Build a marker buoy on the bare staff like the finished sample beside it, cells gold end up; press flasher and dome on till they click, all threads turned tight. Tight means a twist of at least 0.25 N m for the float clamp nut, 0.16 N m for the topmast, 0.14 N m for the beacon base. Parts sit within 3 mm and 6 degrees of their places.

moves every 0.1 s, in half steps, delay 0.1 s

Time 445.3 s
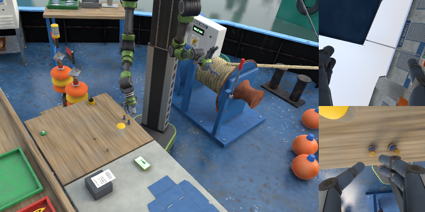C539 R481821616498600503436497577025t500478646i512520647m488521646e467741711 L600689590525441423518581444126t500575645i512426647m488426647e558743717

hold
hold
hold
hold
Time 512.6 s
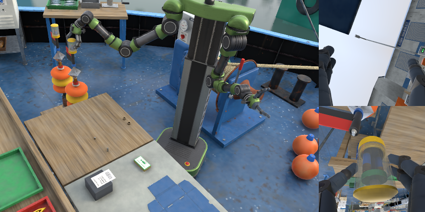C539 R366742703477590464585500448049t500468644i512535646m488534646e465741706 L672722545524441423518581444126t500575645i512426647m488426647e632776673

hold
hold
hold
R504494502500500502500
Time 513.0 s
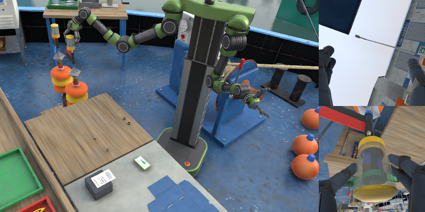C539 R363740709481590461590501457049t500468644i512535646m488534646e462736711 L672722545524441423518581444126t500575645i512426647m488426647e632776672

hold
R504496502
hold
hold
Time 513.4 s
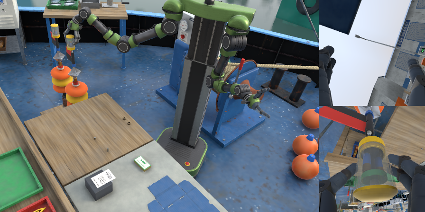C539 R363740709480590461590501457049t500468644i512535646m488534646e462736711 L672722545524441423518581444126t500575645i512426647m488426647e632776672

hold
R504498502
R503500506500500498500
R503502510
R505504512
R505506512500500498500
